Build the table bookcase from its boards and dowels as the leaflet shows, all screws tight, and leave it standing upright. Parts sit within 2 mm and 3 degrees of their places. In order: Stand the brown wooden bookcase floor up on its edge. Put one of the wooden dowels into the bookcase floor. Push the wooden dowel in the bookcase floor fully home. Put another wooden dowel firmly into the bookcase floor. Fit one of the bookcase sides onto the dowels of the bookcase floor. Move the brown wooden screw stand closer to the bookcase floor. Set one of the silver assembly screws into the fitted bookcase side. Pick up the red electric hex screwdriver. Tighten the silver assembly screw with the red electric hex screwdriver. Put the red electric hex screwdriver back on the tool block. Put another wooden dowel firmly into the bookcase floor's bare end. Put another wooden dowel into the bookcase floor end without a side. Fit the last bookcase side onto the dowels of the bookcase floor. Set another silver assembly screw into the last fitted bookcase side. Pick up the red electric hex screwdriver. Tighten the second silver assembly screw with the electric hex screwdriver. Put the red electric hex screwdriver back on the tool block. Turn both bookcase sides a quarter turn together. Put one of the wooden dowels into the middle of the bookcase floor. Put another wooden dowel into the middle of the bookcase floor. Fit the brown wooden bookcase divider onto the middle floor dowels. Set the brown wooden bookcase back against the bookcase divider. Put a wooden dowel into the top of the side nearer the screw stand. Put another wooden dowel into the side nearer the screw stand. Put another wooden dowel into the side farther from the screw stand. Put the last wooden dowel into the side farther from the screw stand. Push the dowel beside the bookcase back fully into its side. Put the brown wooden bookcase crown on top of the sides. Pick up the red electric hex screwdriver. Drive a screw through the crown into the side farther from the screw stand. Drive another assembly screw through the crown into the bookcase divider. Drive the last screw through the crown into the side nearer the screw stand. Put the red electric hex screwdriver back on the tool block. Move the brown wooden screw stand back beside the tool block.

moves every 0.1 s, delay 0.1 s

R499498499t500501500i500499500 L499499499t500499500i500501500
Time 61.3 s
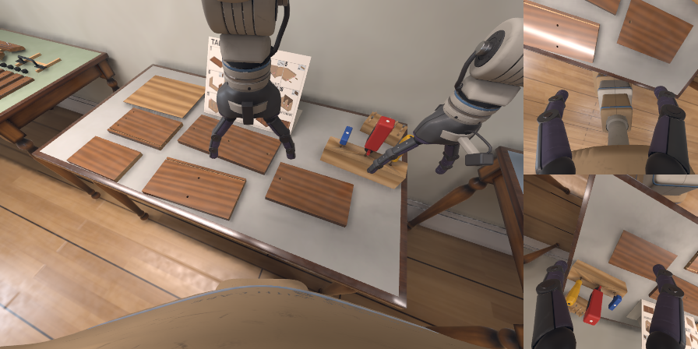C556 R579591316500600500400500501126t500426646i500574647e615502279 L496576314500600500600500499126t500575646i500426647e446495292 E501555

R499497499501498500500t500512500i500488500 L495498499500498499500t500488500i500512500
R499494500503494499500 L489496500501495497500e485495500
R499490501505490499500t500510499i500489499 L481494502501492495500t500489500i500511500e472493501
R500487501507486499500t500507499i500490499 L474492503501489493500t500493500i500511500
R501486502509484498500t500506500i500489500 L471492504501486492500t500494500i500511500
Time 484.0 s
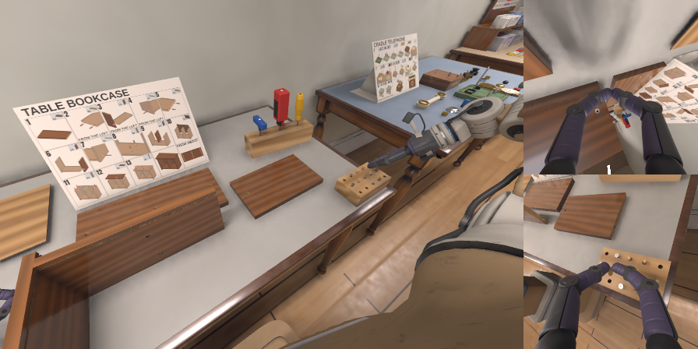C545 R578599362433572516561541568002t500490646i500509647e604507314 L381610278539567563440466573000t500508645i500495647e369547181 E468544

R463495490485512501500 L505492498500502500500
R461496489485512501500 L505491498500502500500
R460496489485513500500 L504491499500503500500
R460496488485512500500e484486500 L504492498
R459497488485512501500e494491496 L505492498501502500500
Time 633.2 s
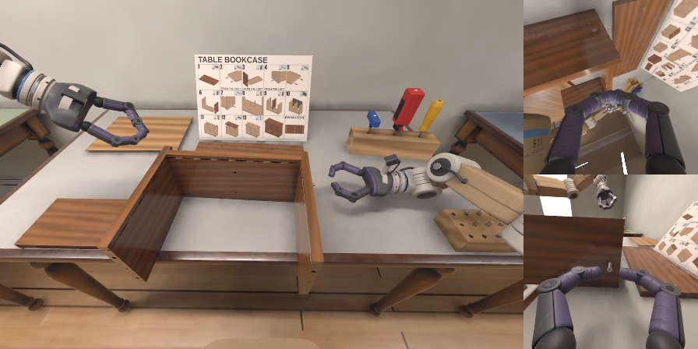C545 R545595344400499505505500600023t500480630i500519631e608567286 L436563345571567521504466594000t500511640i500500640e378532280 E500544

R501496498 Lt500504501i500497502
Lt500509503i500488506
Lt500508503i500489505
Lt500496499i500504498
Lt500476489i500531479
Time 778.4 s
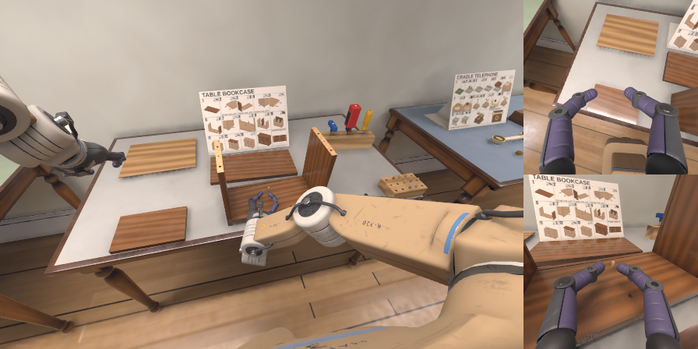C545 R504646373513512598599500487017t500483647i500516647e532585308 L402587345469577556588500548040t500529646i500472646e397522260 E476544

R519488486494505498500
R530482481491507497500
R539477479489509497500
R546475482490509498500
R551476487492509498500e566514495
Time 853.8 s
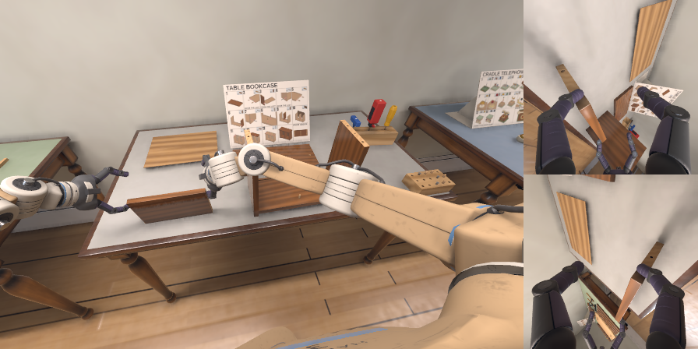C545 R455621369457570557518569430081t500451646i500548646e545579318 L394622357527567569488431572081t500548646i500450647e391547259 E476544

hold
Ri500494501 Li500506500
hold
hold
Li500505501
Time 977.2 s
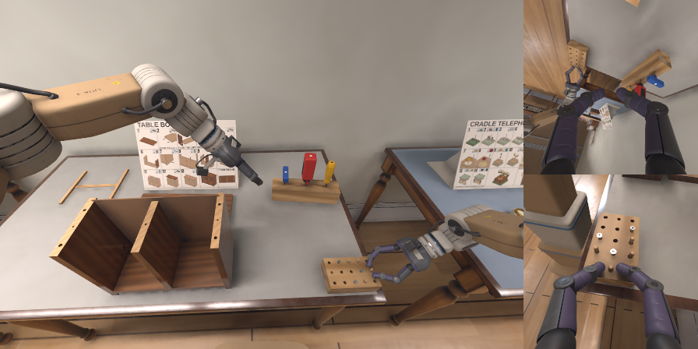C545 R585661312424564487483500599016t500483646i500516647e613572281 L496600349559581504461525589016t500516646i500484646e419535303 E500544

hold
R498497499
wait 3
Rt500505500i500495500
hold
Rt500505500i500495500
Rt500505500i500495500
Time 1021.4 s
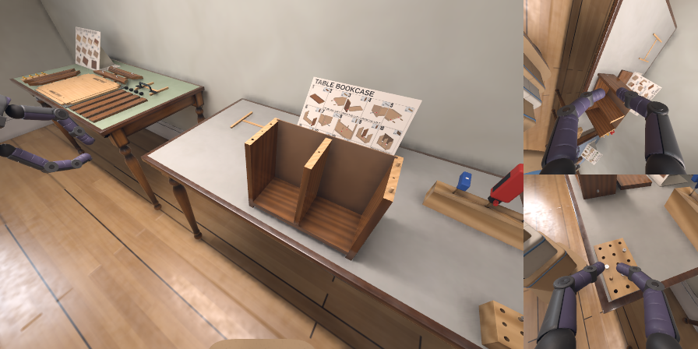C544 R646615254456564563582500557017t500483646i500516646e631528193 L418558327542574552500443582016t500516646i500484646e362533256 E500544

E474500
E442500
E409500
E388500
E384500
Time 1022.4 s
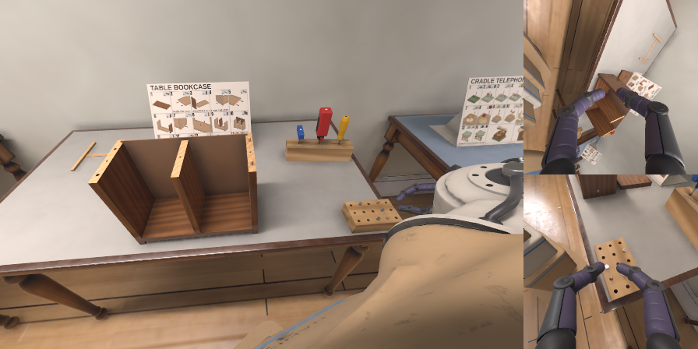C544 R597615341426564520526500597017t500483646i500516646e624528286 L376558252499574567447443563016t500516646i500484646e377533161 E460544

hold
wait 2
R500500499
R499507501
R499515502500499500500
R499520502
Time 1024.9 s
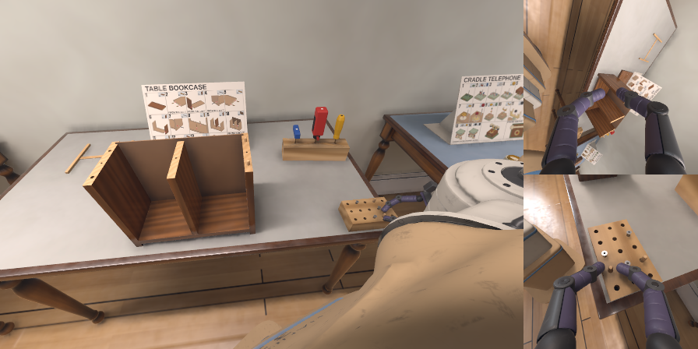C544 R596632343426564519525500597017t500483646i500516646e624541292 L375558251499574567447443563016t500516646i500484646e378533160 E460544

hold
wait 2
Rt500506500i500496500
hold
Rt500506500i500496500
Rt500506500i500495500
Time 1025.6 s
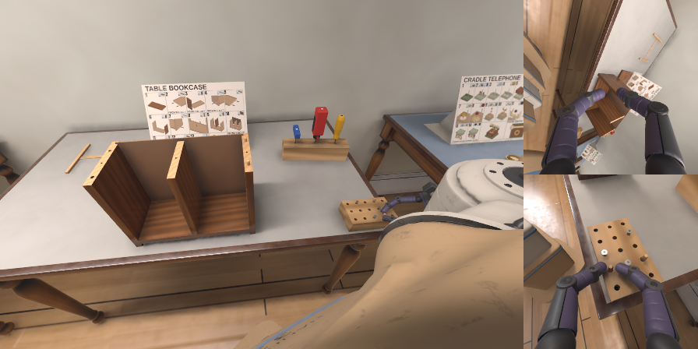C544 R596632343426564519525500597009t500488646i500513646e624541293 L375558251499574567447443563016t500516646i500484646e378533160 E460544

Rt500506500
Rt500502499i500499499
Rt500504497i500494497
Rt500506496i500490495
hold
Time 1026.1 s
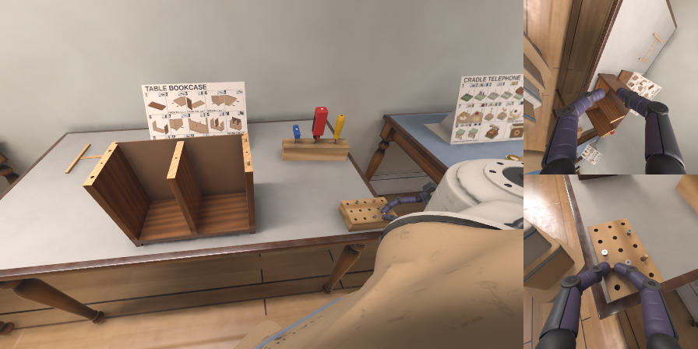C544 R596632343426564519525500597004t500491646i500512646e624541293 L375558251499574567447443563016t500516646i500484646e378533160 E460544

R500499499
hold
hold
R500494499
R500489499
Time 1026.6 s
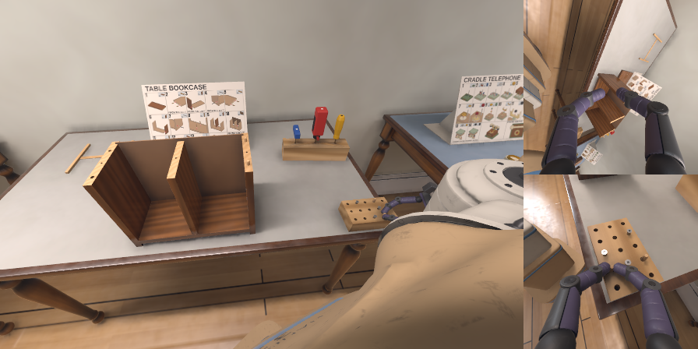C544 R596632343426564519525500597003t500491646i500511646e624541292 L375558251499574567447443563016t500516646i500484646e378533160 E460544

R500484499
R500480499
R501479499
R500481499
R500488498500500501500
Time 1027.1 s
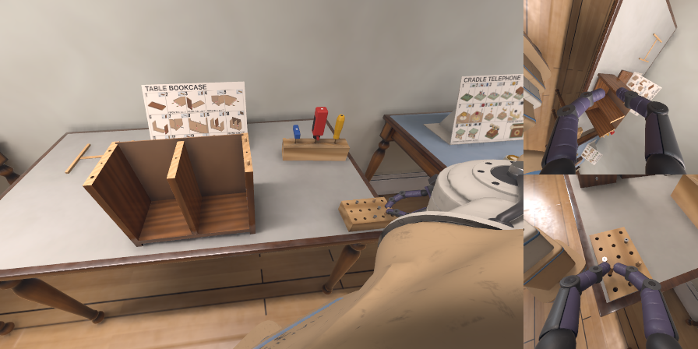C544 R597624343426565519525500597003t500491646i500511646e624534290 L375558251499574567447443563016t500516646i500484646e378533160 E460544

hold
hold
hold
R500492500 L500499499
R500483499
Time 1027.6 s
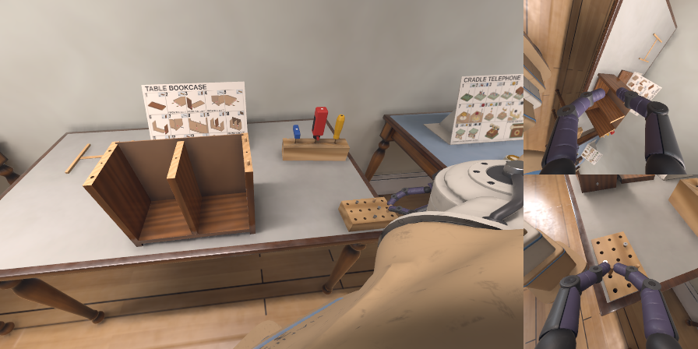C544 R596622343426564519525500597003t500491646i500511646e624533289 L375558251499574567447443563016t500516646i500484646e378533160 E460544

R500474498
R500470499
R500472499
R500476499e497483495
R500482499
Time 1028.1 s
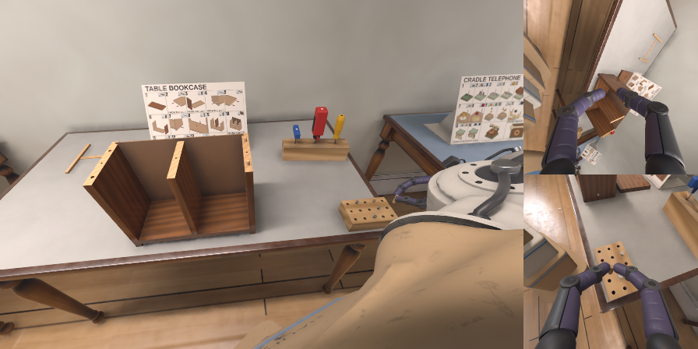C544 R597609343426564519525500597003t500491646i500511646e623523285 L375558251499574567447443563016t500516646i500484646e378533160 E460544

R500487499
R500493499
hold
hold
R500491499
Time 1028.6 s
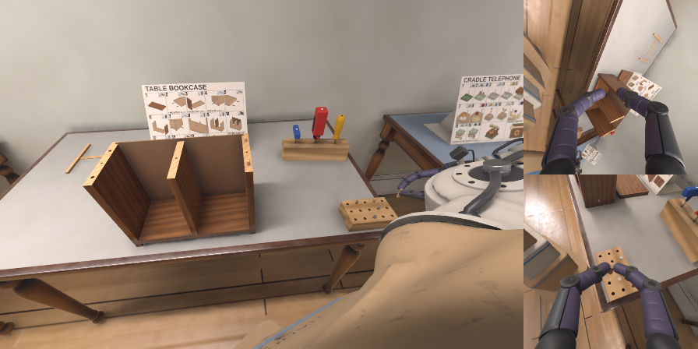C544 R596605343426564519525500597003t500491646i500511646e623521285 L375558251499574567447443563016t500516646i500484646e378533160 E460544

R500482499
R500474499
R500471499
R500472499
R500476499
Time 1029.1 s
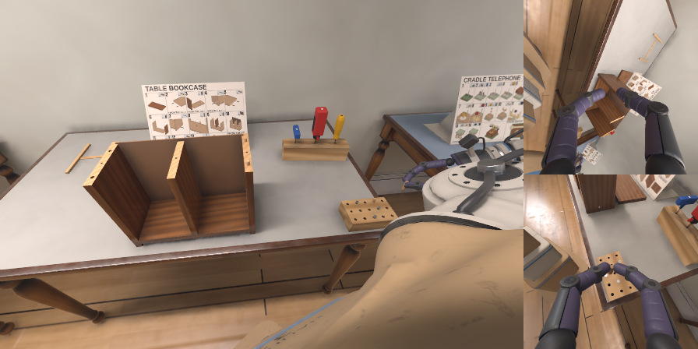C544 R596594343426564519525500597003t500491646i500511646e621514281 L375558251499574567447443563016t500516646i500484646e378533160 E460544

R500482499
R501487499
R500492499
R500497499
hold
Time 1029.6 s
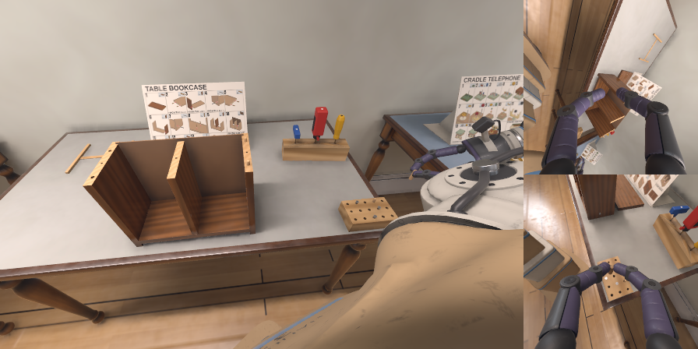C544 R596587343426564519525500597003t500491646i500511646e620512279 L375558251499574567447443563016t500516646i500484646e378533160 E460544

hold
B499501501
B495506501
B487516500
B479526500
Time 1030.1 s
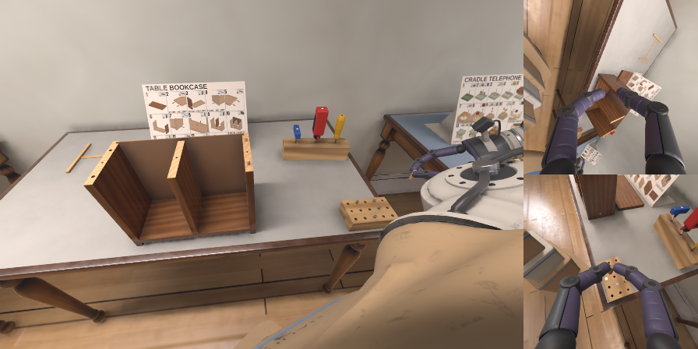C545 R596588342426564519525501597003t500491646i500511646e620512276 L375558251499575566447443563016t500516646i500484646e377533157 E460544

B474533500
B472535500
B474533500
B479526500
B487517500
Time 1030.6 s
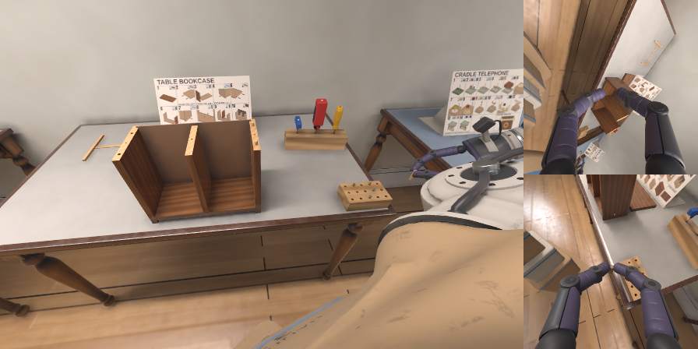C544 R596587343426564519525500597003t500491646i500511646e620512279 L375558251499574567447443563016t500516646i500484646e378534160 E460544

hold
hold
hold
hold
hold
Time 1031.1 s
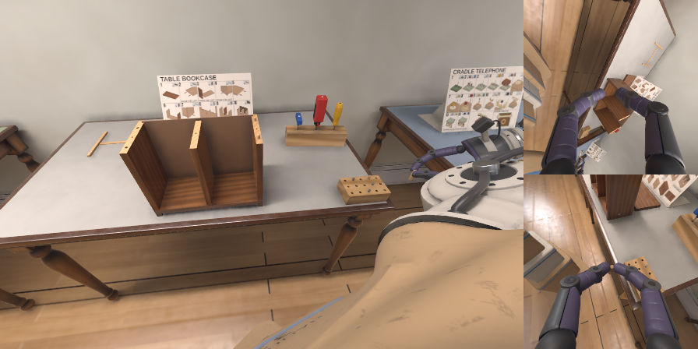C545 R596587343426564519525500597003t500491646i500511646e620512279 L375558251499574567447443563016t500516646i500484646e378533160 E460544

E502500
E516500
E544500
E578500
E605500
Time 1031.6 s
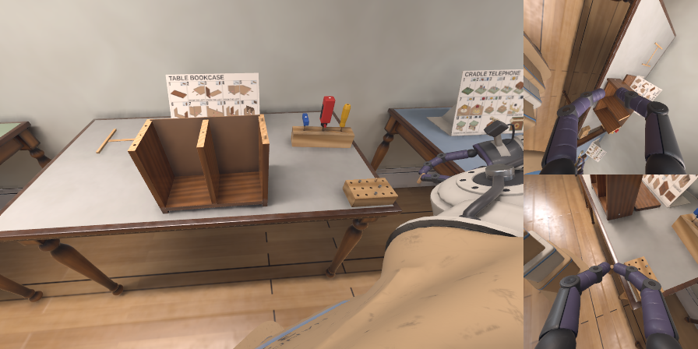C544 R607587333428564526534500594003t500491646i500511646e624512267 L378558263506574567453443568016t500516646i500484646e371533173 E466544

E617500
E610500
E586500
hold
hold
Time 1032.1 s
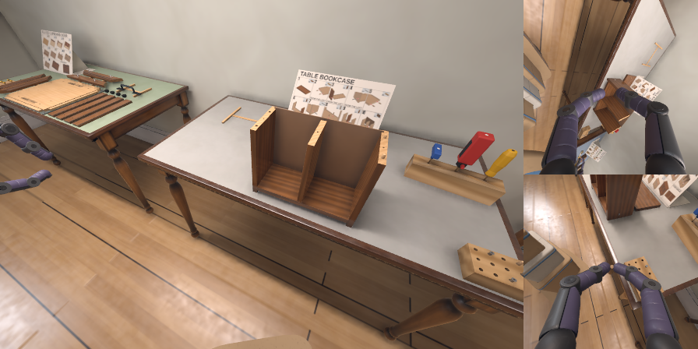C544 R645587262452564560578500562003t500491646i500511646e626512197 L414558322540574554496443582016t500516646i500484646e361533249 E497544

hold
hold
hold
hold
hold
R503501510501500498500
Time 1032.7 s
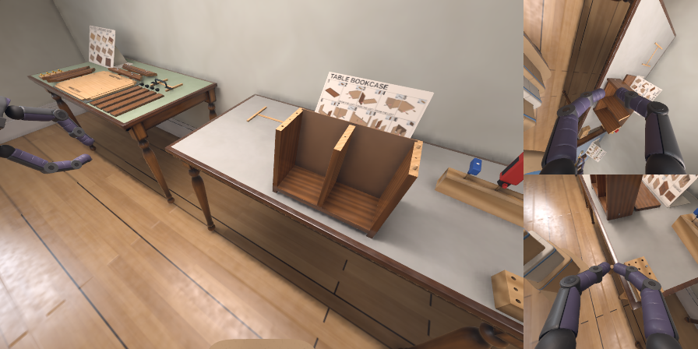C544 R647587255455564562581500558003t500491646i500511646e624512191 L418558326542574552500443582016t500516646i500484646e362533255 E500544

R508504523502499496500
R513506537503498494500
R516508547504498492500
R517508552505499490500
R515507553505500490500
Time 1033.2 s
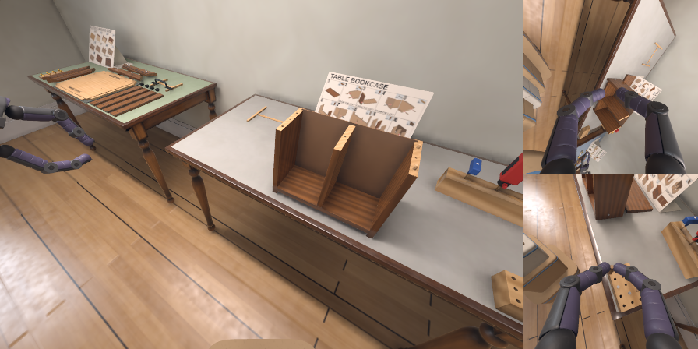C544 R654591276461565565579488561003t500491646i500511646e632519200 L418558326542574552500443582016t500516646i500484646e362533255 E500544

R512503554506500491500
R508500554507501492500
R506498554507501493500
R505496555507501493500
R502494554507502493500
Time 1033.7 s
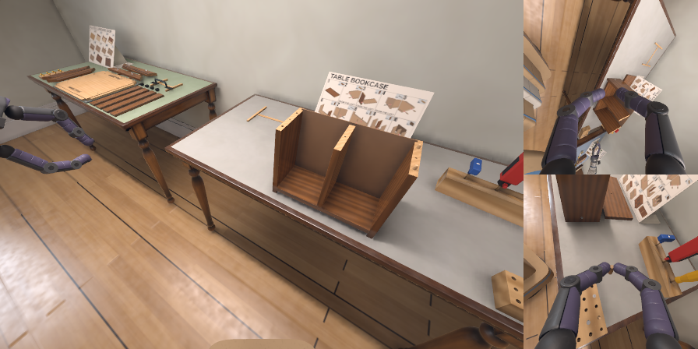C544 R659592305469562572576470558003t500491646i500511646e640527214 L418558326542574552500443582016t500516646i500484646e362533255 E500544

R499491555508503494500
R497488554508504495500
R495487554509504496500
R493486554509504496500
R491484553508504497500
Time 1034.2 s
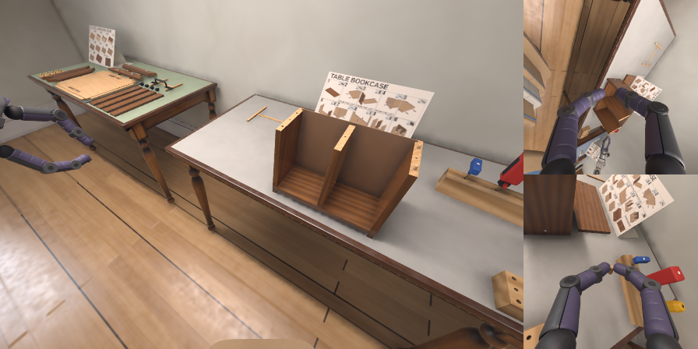C544 R657587335478554581575457549003t500491646i500511646e643536229 L418558326542574552500443582016t500516646i500484646e361533255 E500544

R488481553508504498500
R486479552509505498500
R485479549509505499500
R483478549508505500500
R480477547507506501500
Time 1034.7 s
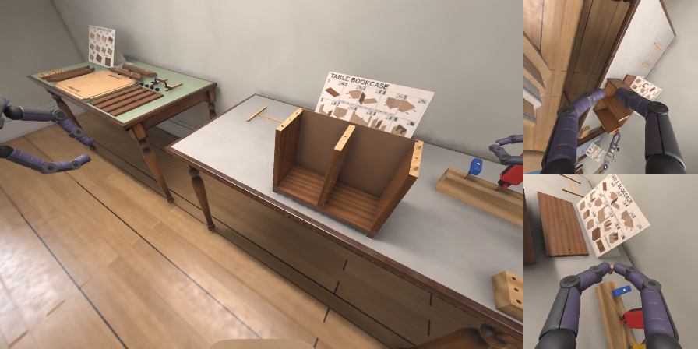C545 R650577363484542590578449537003t500491646i500511646e642545246 L418558326542574552500443582016t500516646i500484646e361533254 E500544

R476476546507506502500
R474475545507506503500
R472475544507507504500
R469475541506507505500
R466476538504506506500
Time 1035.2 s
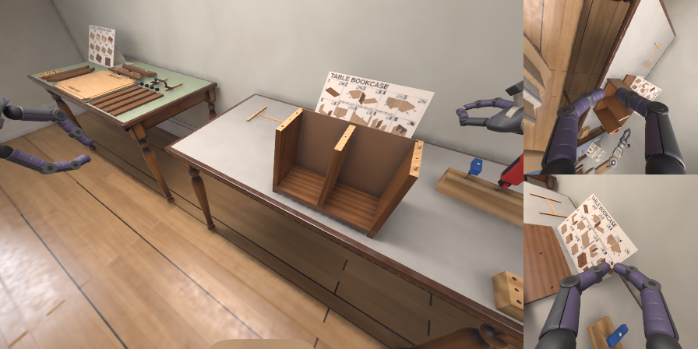C545 R637565387492530595585452523003t500491646i500511646e634550265 L418558326542574552500443582016t500516646i500484646e362533254 E500544

R462477536503506507500
R459479534502506508500
R456482531501506509500
R451484528499505509500e469491535
R449487522497504509500
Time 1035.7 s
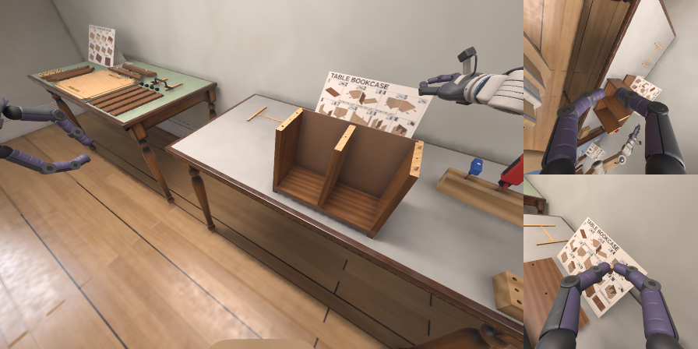C545 R615556406497528596593465513003t500491646i500511646e621548283 L418558326542574552500443582016t500516646i500484646e362533254 E500544

R446489518496503509500
R445493513495502509500
R446495510494501508500
R445496506493500507500
R443499501492499506500
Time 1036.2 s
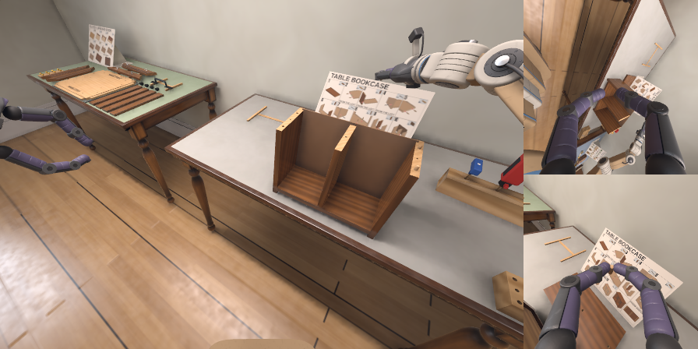C545 R585553413494537593597481513003t500491646i500511646e604544296 L418558326542574552500443582016t500516646i500484646e362533254 E500544

R444500497491499506500
R444502495491498505500e460493514
R445503492491497504500e460494511
R447505489490496504500e461494509
R447504485490496503500
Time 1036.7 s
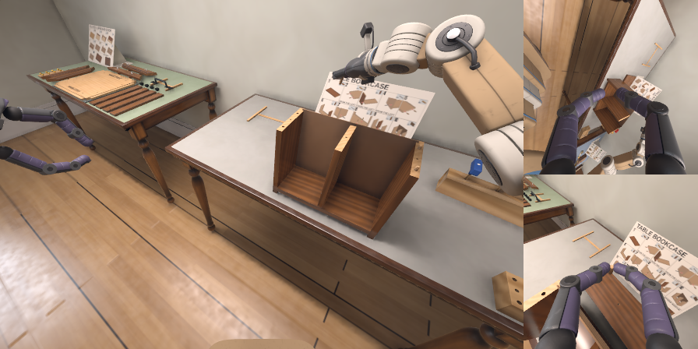C545 R555555411487551585598493520003t500491646i500511646e585541302 L418558326542574552500443582016t500516646i500484646e362533254 E500544

R448504482490495502500
R453504482491495501500
R459505484492496501500
R469509487494497501500
R480513491496498501500
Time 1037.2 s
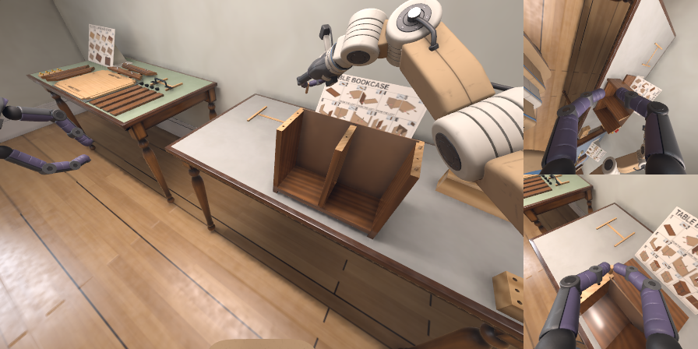C545 R531559403479563575596498528003t500491646i500511646e570537304 L418558326542574552500443582016t500516646i500484646e362533254 E500544

R492515494498499501500t500505498i500490496
R499512496
R501507497
hold
hold
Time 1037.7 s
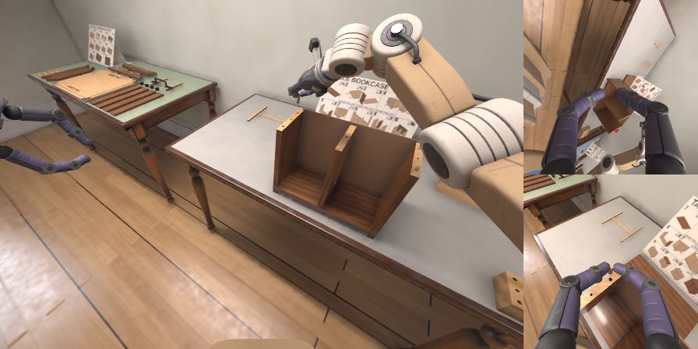C545 R528565402478564573596500529003t500491646i500511646e570540304 L418558326542574552500443582016t500516646i500484646e362533254 E500544

hold
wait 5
R503498497
R504498497
R503499497
hold
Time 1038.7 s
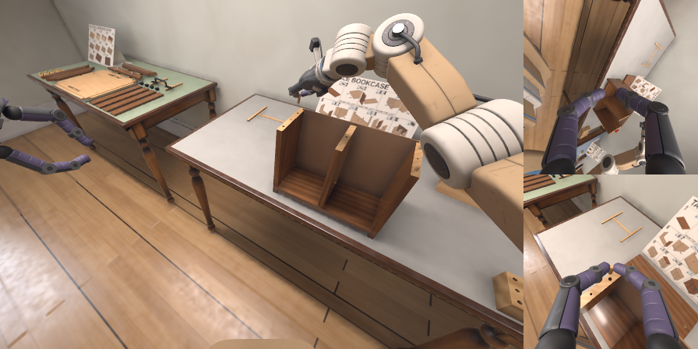C545 R529565402478564573596500529003t500491646i500511646e570541304 L418558326542574552500443582016t500516646i500484646e362533254 E500544

hold
R501503497501500499500
R501508496503500498500
R502510495504500498500
R502510495503500498500
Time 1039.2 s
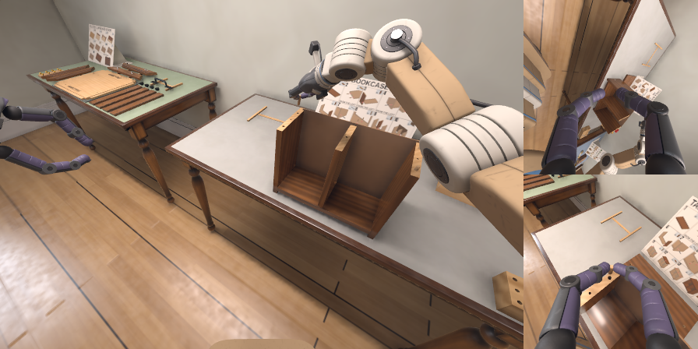C545 R529567401479563575596497529003t500491646i500511646e573546304 L418558326542574552500443582016t500516646i500484646e362533254 E500544

R501508496502500498500e502514499
R500507497502499499500e501515498
R501506497e500513498
R502504498
R501504498
